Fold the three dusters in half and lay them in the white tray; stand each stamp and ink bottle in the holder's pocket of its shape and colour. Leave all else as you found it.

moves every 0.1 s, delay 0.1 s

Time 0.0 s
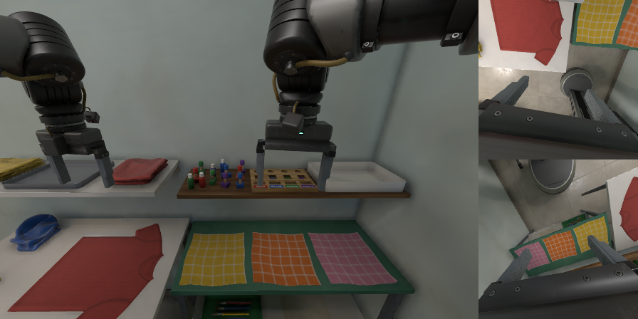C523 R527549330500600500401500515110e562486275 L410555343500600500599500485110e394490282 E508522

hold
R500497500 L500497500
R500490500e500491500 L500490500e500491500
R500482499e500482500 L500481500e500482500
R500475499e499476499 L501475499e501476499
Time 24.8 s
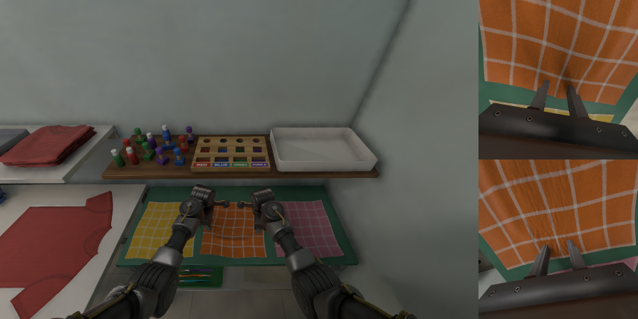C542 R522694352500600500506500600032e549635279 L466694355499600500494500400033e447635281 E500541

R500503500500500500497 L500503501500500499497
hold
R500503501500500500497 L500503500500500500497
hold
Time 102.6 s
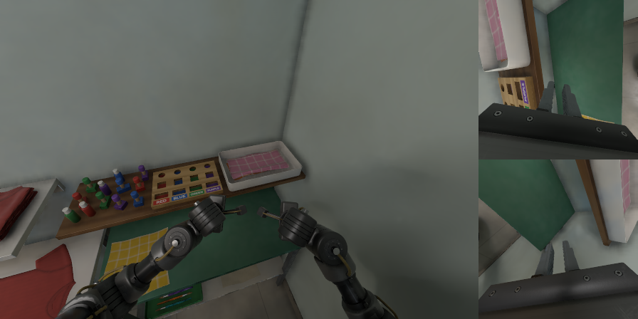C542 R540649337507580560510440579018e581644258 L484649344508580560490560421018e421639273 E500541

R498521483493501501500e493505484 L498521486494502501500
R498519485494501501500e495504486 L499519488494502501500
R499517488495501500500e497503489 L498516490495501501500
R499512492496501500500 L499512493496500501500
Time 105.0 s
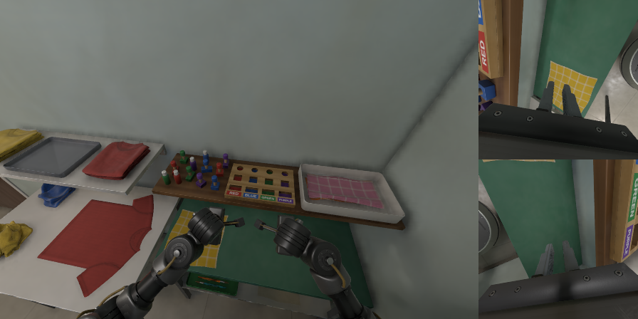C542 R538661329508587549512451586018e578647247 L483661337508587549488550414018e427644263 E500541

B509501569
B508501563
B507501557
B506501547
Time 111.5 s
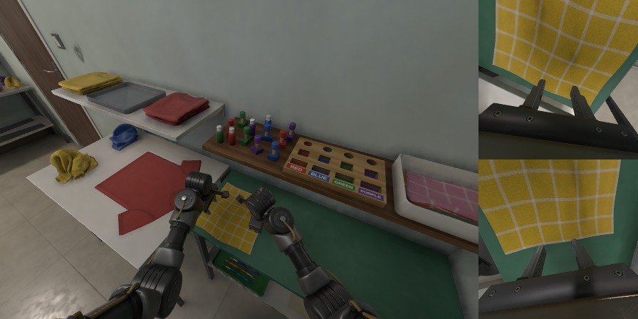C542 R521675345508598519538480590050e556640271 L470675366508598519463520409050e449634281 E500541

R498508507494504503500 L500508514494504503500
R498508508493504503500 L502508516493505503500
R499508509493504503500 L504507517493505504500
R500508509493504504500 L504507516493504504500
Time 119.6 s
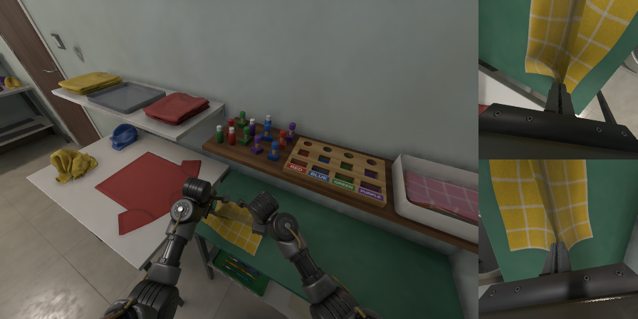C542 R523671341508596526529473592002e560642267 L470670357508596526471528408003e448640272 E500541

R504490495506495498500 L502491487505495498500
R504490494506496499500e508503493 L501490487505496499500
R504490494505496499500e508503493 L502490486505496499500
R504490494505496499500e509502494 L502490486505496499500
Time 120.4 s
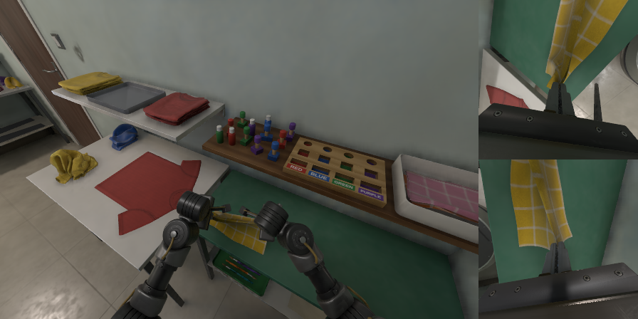C542 R526662337507591542516458589002e568644262 L472662346507591541484542411003e439645260 E500541

R505490495505496499500 L503490487505496499500
R505489495505496499500 L504489487505495499500
R505488495505496499500 L504489488505496499500
R504490496504496500500 L504490490504497500500
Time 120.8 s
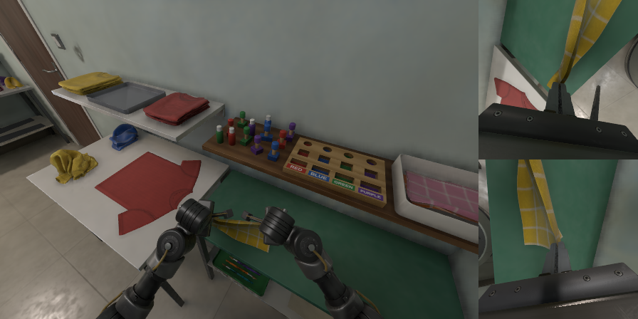C542 R528657334506587549510451587002e573645260 L474657341506587549490549413003e429645259 E500541

R504492497503497500500 L503492491503497500500
R503494498502498500500 L502494494
R502496499 L502496495501499500500
R501498499
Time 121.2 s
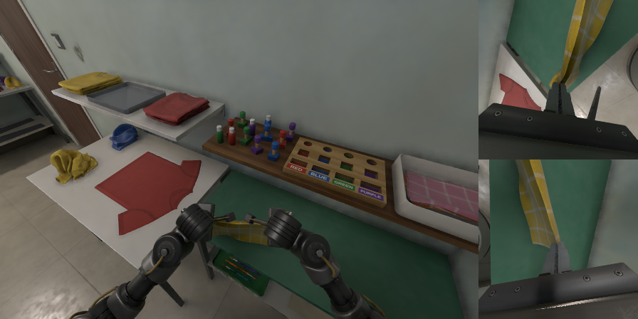C542 R530654333504585552506447585002e576645258 L475654337504585552493552415003e422643262 E500541

hold
hold
R500500500501500500500
hold
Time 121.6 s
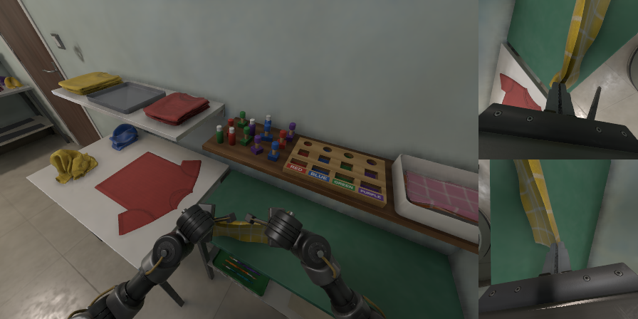C542 R530654333504585552506447585002e576645258 L475654337504585553493553415003e421643263 E500541

hold
hold
hold
hold
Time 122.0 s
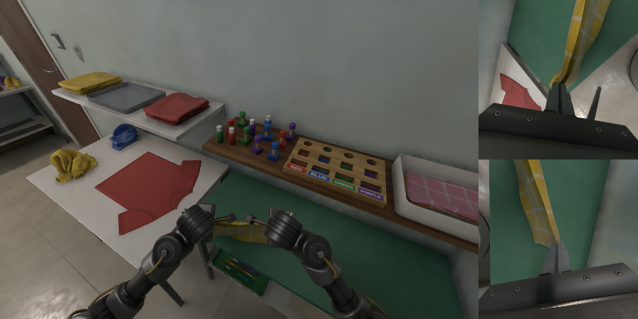C542 R530654333504585553506447584002e576645258 L475654337504585553493553415003e421643263 E500541

hold
hold
hold
hold
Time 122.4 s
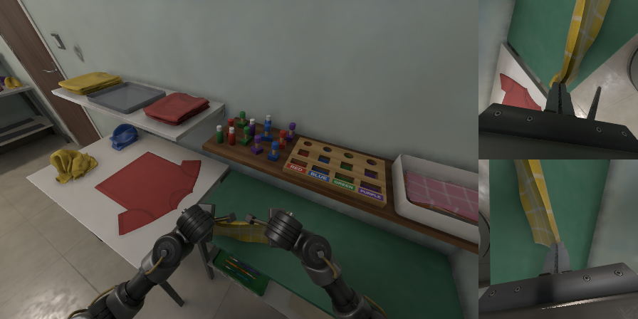C542 R530654333504585553506447584002e576645258 L475654337504585553493553415003e421643263 E500541

R500497500e499497500 L500496500e499497500
R500491500e499492500 L500491500e499491500
R500485500e500485500 L500485500e499485499
R500480500e500480500 L500480499e500480499
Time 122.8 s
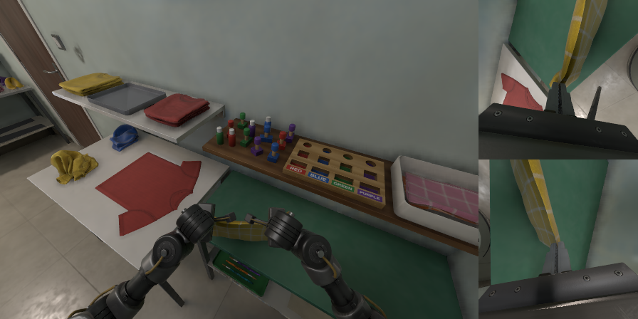C542 R530654333504585553506447584002e576646258 L475654337504585553493553415003e421644263 E500541

R500475500e498478500 L500475499e501478500
R500472499e497478501 L500472500e502478501
R500475500e498478501 L500475501e501478501
R501477500e499479500 L500477500e500478501
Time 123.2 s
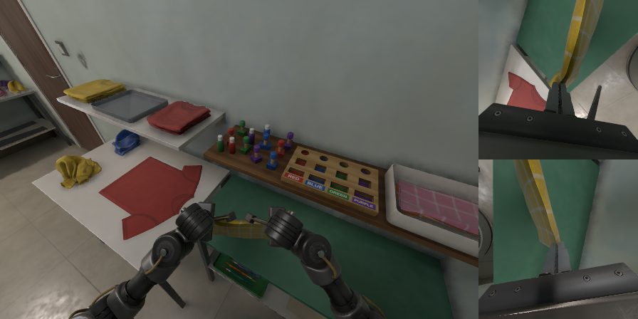C542 R530652333504585553506447584002e575646258 L475652337504585553493553415003e422644263 E500541

R501479500e501478500 L500479500e499478500
R500479500e501478500 L500479500e499478499
R500479500e501478501 L500479499e499478499
R500478500e500478501 L500478500e500478500
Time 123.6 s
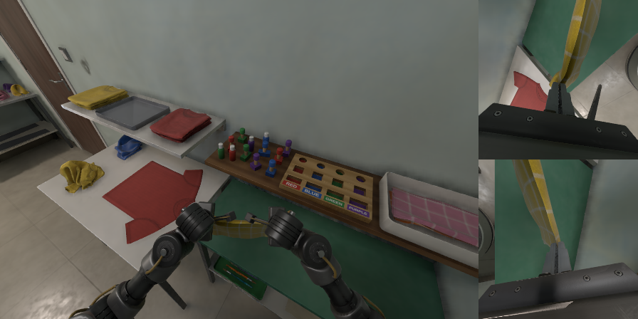C542 R530652333504585553506447584002e575646258 L475652337504585553493553415003e422644263 E500541

R500477500e500478500 L500478500e500478500
R500478500e500478500 L500478500e500478500
R500479500e501478500 L500478500e499478500
R500479500e500478500 L500478500e499478500
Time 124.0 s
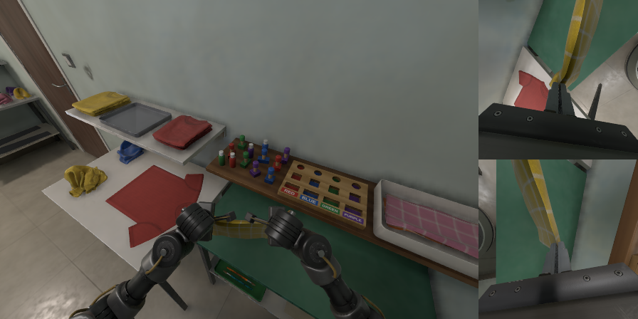C542 R530652333504585553506447584002e575646258 L475652337504585553493553415003e422644263 E500541

R500477500e500478500 L500478500e499478500
R500478500e501478500 L500479500e499478499
R500479500e501478500 L500479500e499478499
R500480500e501478500 L500479500e499478499
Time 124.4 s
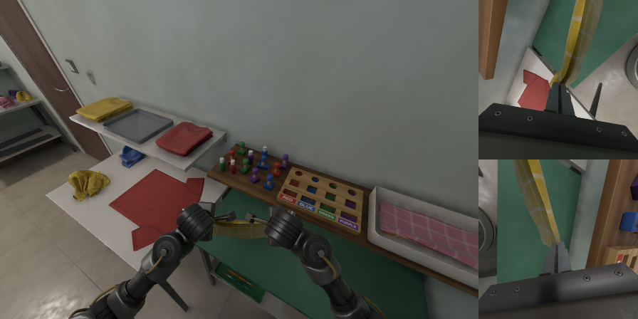C542 R530652333504585553506447584002e575646258 L475653337504585553493553415003e422644263 E500541

R500482499e503478500 L500482500e498478498
R500487499e504482500 L500487500e497482498
R501494500e503490500 L500494499e498491499
Le499498499
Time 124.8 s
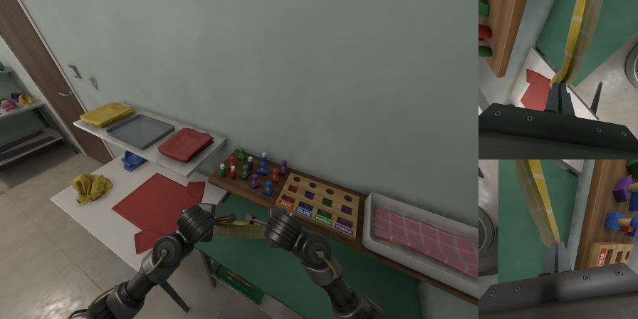C542 R530654333504585553506447584002e576646258 L475654337504585553493553415003e421644263 E500541

hold
hold
hold
hold
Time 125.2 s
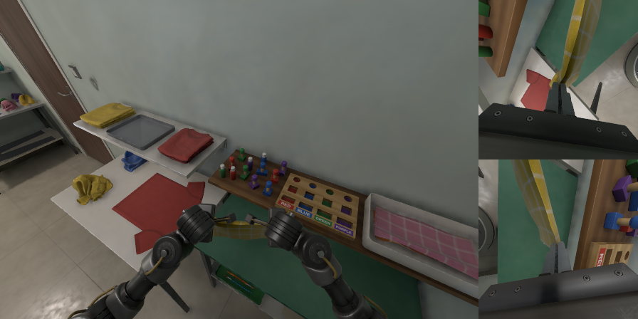C542 R530654333504585553506447584002e576645258 L475654337504585553493553415003e421643262 E500541

hold
hold
hold
hold
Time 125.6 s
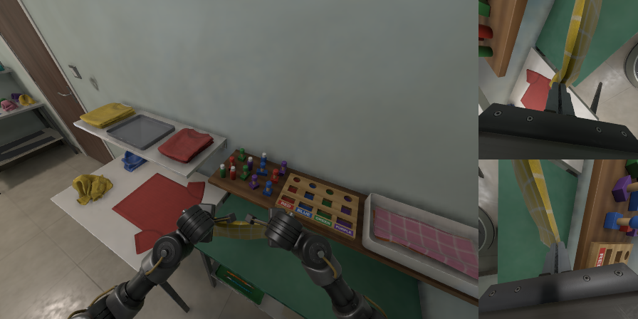C542 R530654333504585553506447584002e576645258 L475654337504585553493553415003e421643262 E500541

B499500494
B498500484
L500499500 B496500471
L501499500 B494500460
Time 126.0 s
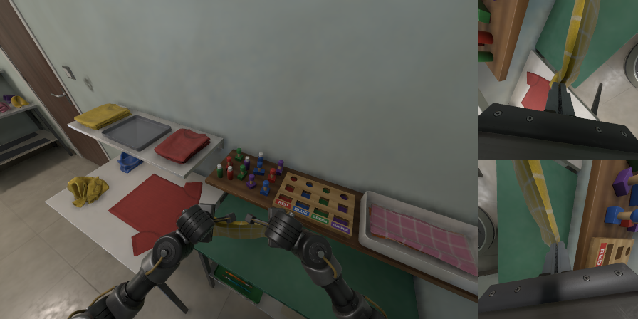C542 R530654333504585553506447584002e576645259 L475654337504585553493553415003e421643262 E500541

B492500450
R502499498 L502499499 B491500441
B490501434
B489501429
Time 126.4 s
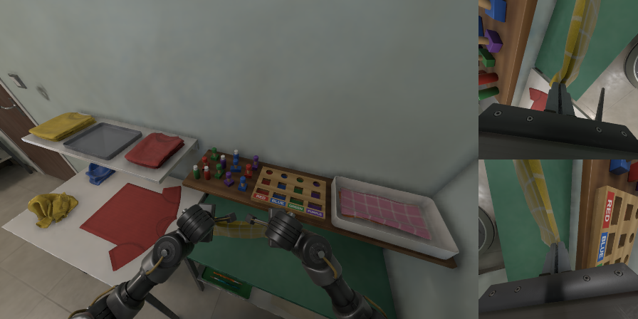C542 R530654333504585553506447584002e575645260 L475654337504585553494553415003e420643261 E500541

B489501426
R500500500 L500500500 B488501422
B488501422
B488501423
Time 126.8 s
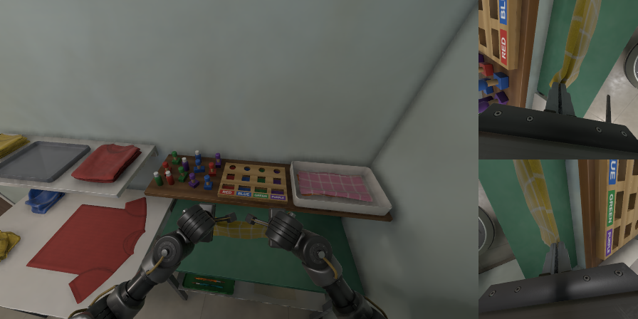C542 R530654333504585553506447584002e575645260 L475654337504585553494553415003e420643261 E500541

B489501425
B490501431
B491501438
B492501446
